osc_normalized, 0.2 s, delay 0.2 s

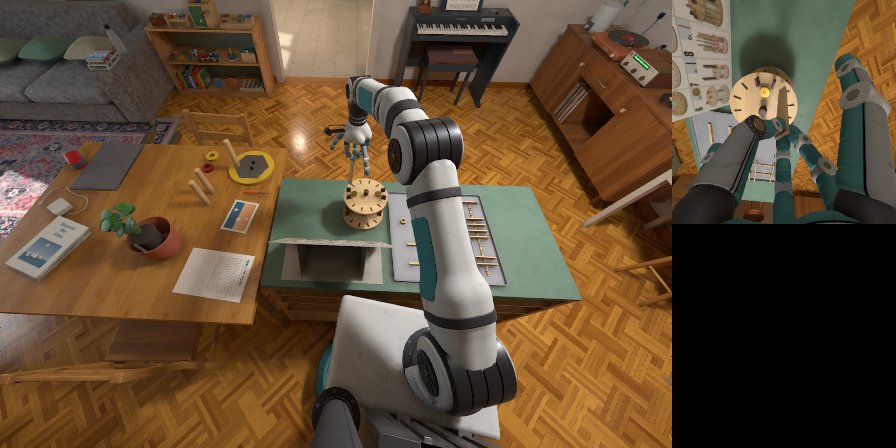R 708 276 332, 0 0 -100, 83 -56 0, 2, tips 0 -10 147, 89 -29 145, 5 6 148, -6 7 147, -89 -29 145. Base. Camera 10 203 995, 50 10 -86, 20 -98 0

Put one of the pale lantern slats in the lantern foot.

[0.015, -0.006, -0.019, -0.029, -0.004, -0.014, 1.00, 0.000, 0.000, 0.000, 0.000, 0.000, 0.000, 0.000, 0.000, 0.000, 0.000, 0.000, 0.000, 0.000, 0.000, 0.000, 0.000, 0.000, 0.000]
